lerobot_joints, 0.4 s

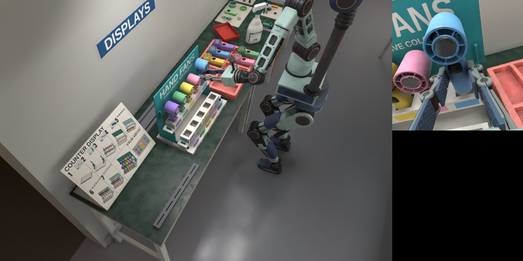R joints -59 25 11 120 -96 66 141, 442 378 220, 94 -2 -34, -2 -100 0, 34. Torso joints 291. Base. Camera -24 1387 1266, 27 -52 -81, -89 -45 0
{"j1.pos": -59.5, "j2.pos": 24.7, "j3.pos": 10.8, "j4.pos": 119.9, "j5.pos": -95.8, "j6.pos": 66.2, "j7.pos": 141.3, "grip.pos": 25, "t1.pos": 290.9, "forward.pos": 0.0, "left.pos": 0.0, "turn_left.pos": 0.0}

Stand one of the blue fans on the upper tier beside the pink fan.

{"j1.pos": -59.4, "j2.pos": 25.0, "j3.pos": 10.6, "j4.pos": 120.1, "j5.pos": -96.5, "j6.pos": 66.2, "j7.pos": 141.8, "grip.pos": 17, "t1.pos": 291.0, "forward.pos": 0.0, "left.pos": -0.1, "turn_left.pos": 0.0}
